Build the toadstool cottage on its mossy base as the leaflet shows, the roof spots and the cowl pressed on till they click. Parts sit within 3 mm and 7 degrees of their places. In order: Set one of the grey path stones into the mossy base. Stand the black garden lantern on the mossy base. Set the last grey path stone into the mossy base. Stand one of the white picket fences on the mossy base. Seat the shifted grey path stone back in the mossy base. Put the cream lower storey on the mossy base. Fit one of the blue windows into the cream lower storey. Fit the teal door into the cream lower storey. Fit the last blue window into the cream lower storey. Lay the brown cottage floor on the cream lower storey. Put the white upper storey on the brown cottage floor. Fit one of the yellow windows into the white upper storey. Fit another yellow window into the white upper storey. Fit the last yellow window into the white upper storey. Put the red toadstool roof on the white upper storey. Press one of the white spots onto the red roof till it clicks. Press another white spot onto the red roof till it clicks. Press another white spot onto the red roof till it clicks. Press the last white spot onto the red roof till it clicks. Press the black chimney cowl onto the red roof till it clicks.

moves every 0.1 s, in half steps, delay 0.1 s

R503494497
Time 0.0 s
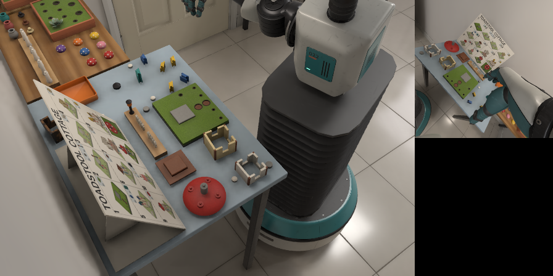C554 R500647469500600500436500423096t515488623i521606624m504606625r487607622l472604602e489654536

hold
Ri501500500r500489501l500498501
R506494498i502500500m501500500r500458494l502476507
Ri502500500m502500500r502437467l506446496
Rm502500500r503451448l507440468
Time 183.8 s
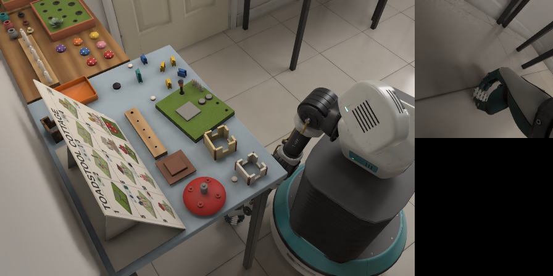C554 R523919435499600500402499518029t515523625i524568626m507566625r490540566l478539560e565793433

Ri500493500
Rt500502499i500492499m500499499
Rt500503499i500490499
Ri499490498
Rt500505499i499495498m500498500
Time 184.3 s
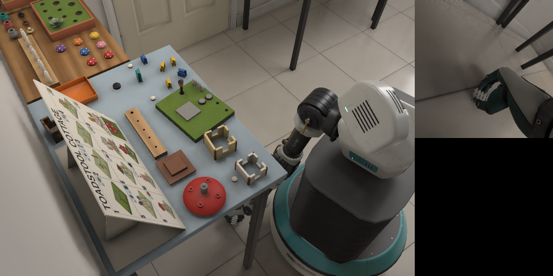C554 R523919436498600500402498518024t515524625i525562627m507563625r490540566l478539560e565793434

Rt501510498i498494497m499496499r500501498l501501498
Rr500500497
Ri499493498m500497499r500500497l501500497
R504496499r500500497l500500498
Rr500500497l500500498
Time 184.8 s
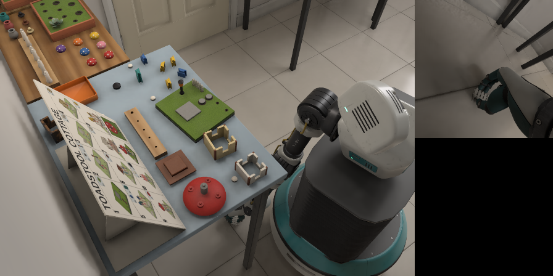C554 R524919436498600500402498518021t514525624i524561626m506562625r490540563l479539557e566793434

Rr500500497l500500498
hold
Rt502508499r500501498l500501498
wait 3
R503496500499500498500r499501500
R503494500499500496500t503508498
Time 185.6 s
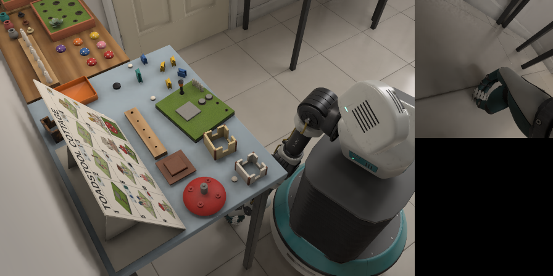C554 R524919436498600500402498518021t514526624i525561626m506562625r490541559l479540553e566793434

Rr500500501l500500501
hold
Rt501508499i498494498r500500501
hold
hold
hold
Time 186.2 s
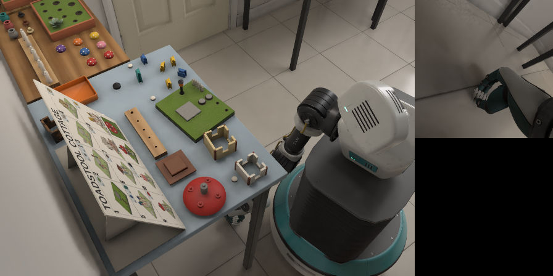C554 R524919435500600500402500518020t515526624i524561626m506561625r490541560l478540554e567793438

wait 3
Rm500497499r500500501l501500501
R501494502i499495499
hold
hold
Rt500509498i499493498m500496499
hold
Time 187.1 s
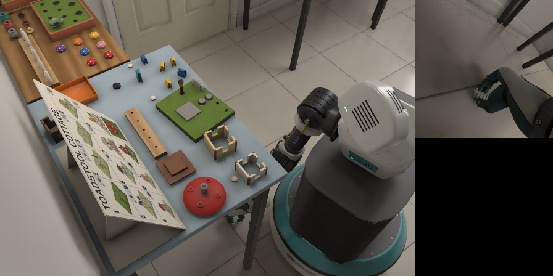C554 R524919436500600500402500518018t515527624i524559626m507561625r490541561l479540555e568792440

Rt500510498i499494498m499496499r500500499l500500499
Rt501509497i499495498m499496498
Rt501511497m500495498
hold
Rt501513497i499494498m500494498r500501498l500500499
Rt501514496l500501498
hold
R502494499t501516495i498492497m499492497r500500498
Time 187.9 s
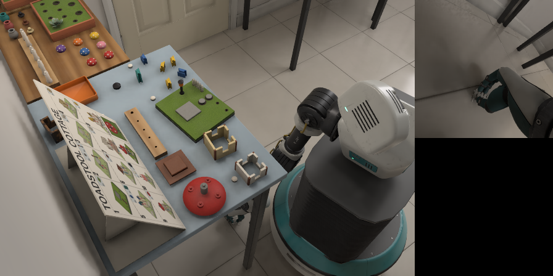C554 R524919435500600500402500518013t515530624i524556625m506560625r490542559l478541553e568792440

Rt502517494l500500499
R501492502
R498490501
R500488503t503517495m500491496r499501499l500501499
R499486498
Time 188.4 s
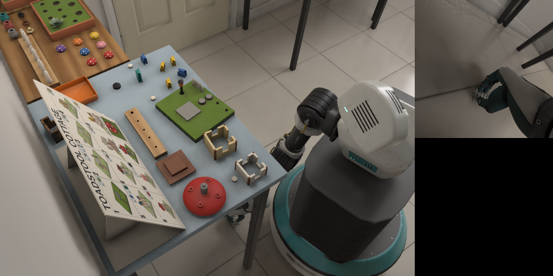C554 R524918436500600500402500518012t514531624i523556625m506561625r490542557l478541552e569792442

R501484502
R500484500
R501486502
hold
hold
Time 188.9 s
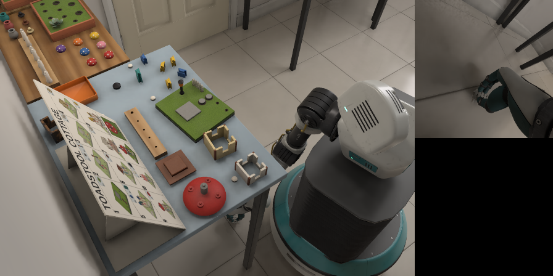C554 R524916436500600500402500518012t514531624i523555625m506561625r489543556l478542551e572791448

hold
R498486507
R497474515
R499460527
R499454530
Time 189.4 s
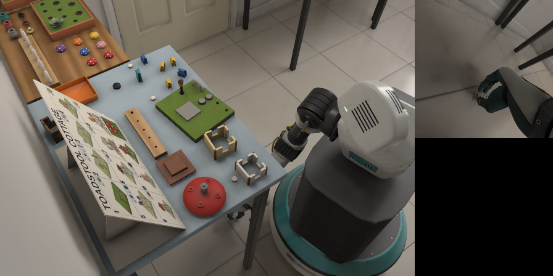C554 R524913437500600500402500518012t514531624i523555625m506561625r489543556l478542551e573790452

R500450531
R498450533
R500450534
R498452533t502511496i499495498m500494497
R499460527
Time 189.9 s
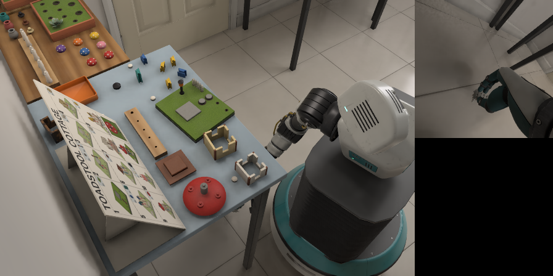C554 R523901445500600500402500518012t514531624i523555625m506561625r489543556l478542551e578784468

R498468520
R501480510
hold
hold
R501498502
hold
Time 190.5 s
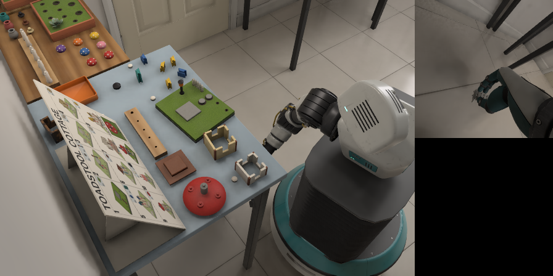C554 R523896448500600500402500518013t514530623i523555625m506561625r489543556l478542551e578779476

hold
hold
B493500497
B482500491
B469500485
B457500480
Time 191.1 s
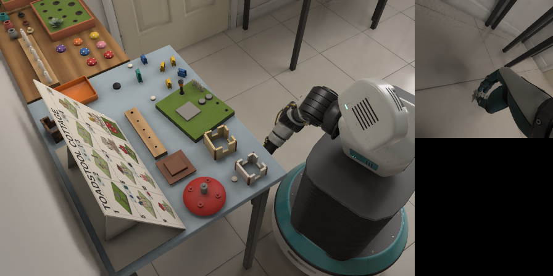C554 R527897453501600500402501520013t514530623i523555625m506561625r489543556l478542551e580779478

B447500475
B439501471
B434501468
B433501468
B434501468
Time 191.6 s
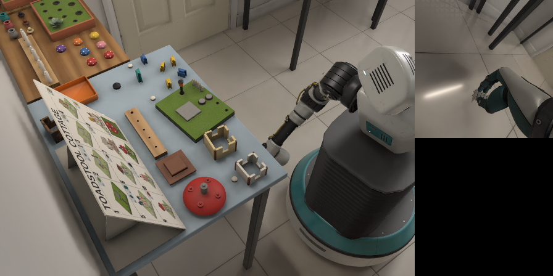C554 R548896481500600500404500528012t514530623i523555625m506561625r489543556l478542551e605779503

B438501470
B445501473
B453501477
B464501483
B476500489
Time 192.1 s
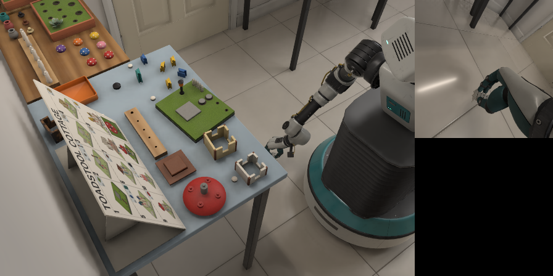C554 R578896514500600500408500538012t514530623i523555625m506561625r489543556l478542551e635779527

B489500495
hold
hold
hold
hold
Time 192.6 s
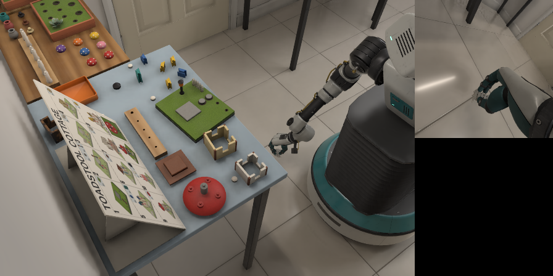C554 R582897517501600500408501540012t514530623i523555625m506561625r489543556l478542551e642779532

hold
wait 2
R500496500
R499490498
R497482497e499488498
R497474497498500501500e498478494
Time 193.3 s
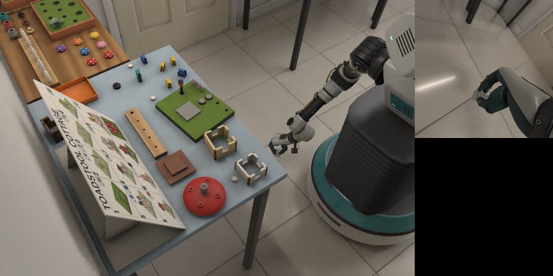C554 R582896517500600500408500540012t514530623i523555625m506561625r489543556l478542551e642779532

R495466497e499470490
R499462498e499466490
R497454497e501460492
R499446498e502452493
R499440498e505448496
